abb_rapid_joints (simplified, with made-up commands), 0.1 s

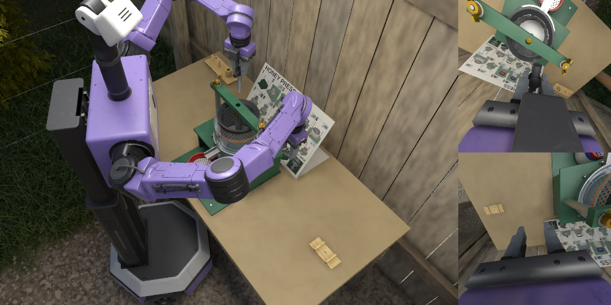R joints 116 29 65 87 -37 -97 52, 545 -120 361, 0 0 -100, -48 88 0, 38. L joints 135 48 66 111 85 111 69, 433 176 461, 0 1 -100, -74 68 0, 25. Torso joints 771. Base. Camera 258 -854 1394, 7 59 -80, 99 -14 -1
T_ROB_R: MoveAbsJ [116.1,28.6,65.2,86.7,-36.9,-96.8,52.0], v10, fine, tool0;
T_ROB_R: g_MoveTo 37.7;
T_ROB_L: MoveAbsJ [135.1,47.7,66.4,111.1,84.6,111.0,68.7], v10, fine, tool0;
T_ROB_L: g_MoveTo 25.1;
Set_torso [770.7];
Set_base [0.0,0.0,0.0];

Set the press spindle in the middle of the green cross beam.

T_ROB_R: MoveAbsJ [116.1,28.7,65.2,86.7,-36.9,-96.7,52.0], v10, fine, tool0;
T_ROB_L: MoveAbsJ [134.4,42.7,69.5,109.9,87.4,110.2,61.1], v200, fine, tool0;
T_ROB_L: g_MoveTo 0.0;
